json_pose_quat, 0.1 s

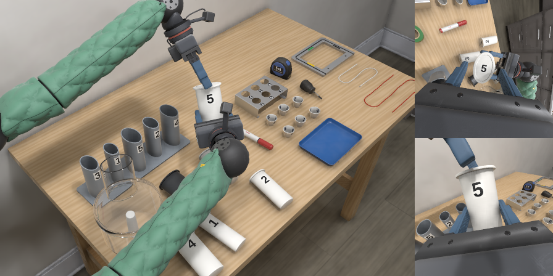R 970 -91 203, 60 77 -22, 79 -60 9, 63. L 985 -53 279, 3 -58 -82, -57 -68 46, 70. Camera 316 -646 982, 53 46 -71, 66 -75 0
{"right": {"position": [0.970, -0.091, 0.203], "rotation": [0.245, -0.686, -0.373, -0.574], "gripper": 0.063}, "left": {"position": [0.985, -0.053, 0.279], "rotation": [0.285, 0.911, -0.280, 0.102], "gripper": 0.070}}

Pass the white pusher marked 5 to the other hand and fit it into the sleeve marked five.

{"right": {"gripper": 0.053}, "left": {"position": [0.986, -0.059, 0.269], "rotation": [0.285, 0.911, -0.281, 0.101]}}
